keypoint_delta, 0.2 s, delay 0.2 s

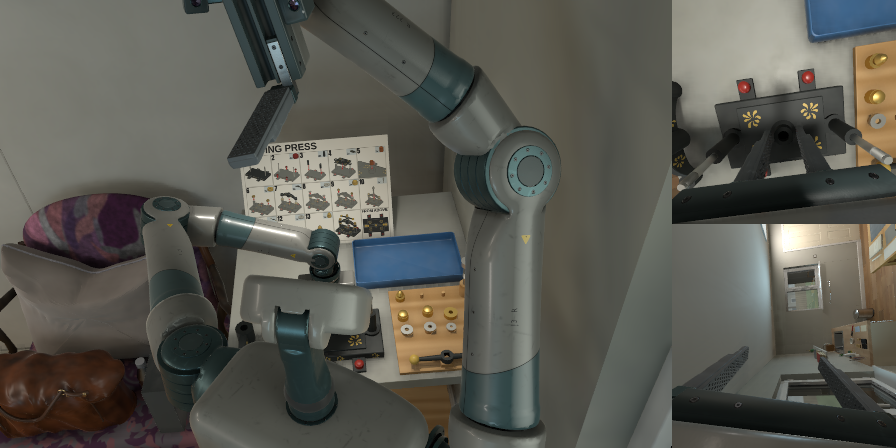R -107 216 421, -15 -8 -98, 22 97 -12, 128. L -100 1210 1002, 0 100 -1, 100 0 4, 44. Base. Camera 2119, -5 66 75, 100 7 0

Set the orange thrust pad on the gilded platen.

R500500502 L512467495500501500500500500 B500500500
